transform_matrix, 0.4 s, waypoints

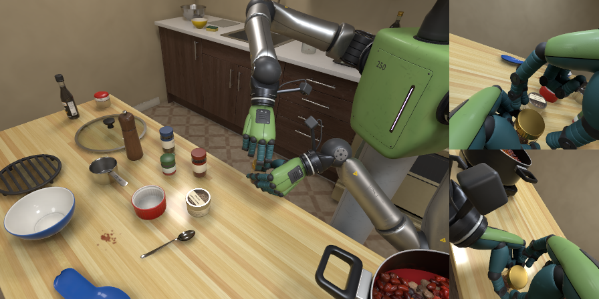R 470 40 150, 5 1 -100, 32 95 2, 45, tips 15 16 124, 23 76 125, 6 76 125, -10 40 66, -21 39 59. L 492 42 97, 61 -61 -51, -71 -71 1, 20, tips 16 -13 124, 17 -50 125, 6 -45 63, -10 -43 56, -22 -42 51. Camera 694 518 581, -20 -76 -61, -97 23 2
right matrix: -0.946 0.321 0.045 0.470 0.322 0.947 0.006 0.040 -0.041 0.020 -0.999 0.150; gripper: 0.045; thumb: 0.015 0.016 0.124; index: 0.023 0.076 0.125; middle: 0.006 0.076 0.125; ring: -0.010 0.040 0.066; little: -0.021 0.039 0.059
left matrix: 0.363 -0.707 0.606 0.492 -0.353 -0.707 -0.613 0.042 0.862 0.008 -0.507 0.097; gripper: 0.020; thumb: 0.016 -0.013 0.124; index: 0.017 -0.050 0.125; middle: 0.006 -0.045 0.063; ring: -0.010 -0.043 0.056; little: -0.022 -0.042 0.051

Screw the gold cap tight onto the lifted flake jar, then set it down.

right matrix: -0.996 -0.076 0.042 0.471 -0.075 0.997 0.017 0.041 -0.044 0.013 -0.999 0.149; thumb: 0.015 0.017 0.124; ring: -0.010 0.040 0.065
left matrix: 0.364 -0.707 0.606 0.492 -0.353 -0.707 -0.613 0.042 0.862 0.009 -0.507 0.097; gripper: 0.005; thumb: 0.019 -0.051 0.114; index: 0.024 -0.018 0.107; middle: 0.007 -0.045 0.063; ring: -0.011 -0.043 0.055
